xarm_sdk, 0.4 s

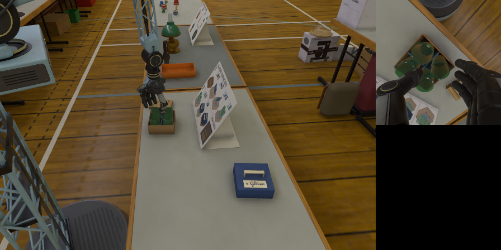R 580 186 113, -1 2 -100, -26 97 3, 76, tips 0 -48 176, 30 47 178, 0 51 178, -30 47 178. Base. Camera 208 -919 893, 35 70 -62, 89 -46 -1
arm.set_servo_cartesian([579.7, 185.8, 112.6, 178.4, -0.4, -165.0])
arm.set_gripper_position(422)
arm.move_thumb(0.0, -48.3, 176.1)
arm.move_index(30.3, 47.1, 178.3)
arm.move_middle(0.0, 50.6, 178.3)
arm.move_ring(-30.3, 46.8, 178.2)
base.move(0.0, 0.0, 0.0)

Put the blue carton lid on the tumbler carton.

arm.set_servo_cartesian([584.2, 113.7, 124.8, 179.0, -0.4, -182.2])
arm.set_gripper_position(569)
arm.move_thumb(0.0, -62.6, 176.2)
arm.move_index(30.3, 60.2, 178.3)
arm.move_middle(0.0, 62.4, 178.2)
arm.move_ring(-30.3, 60.4, 178.3)
base.move(0.2, 0.0, 0.0)
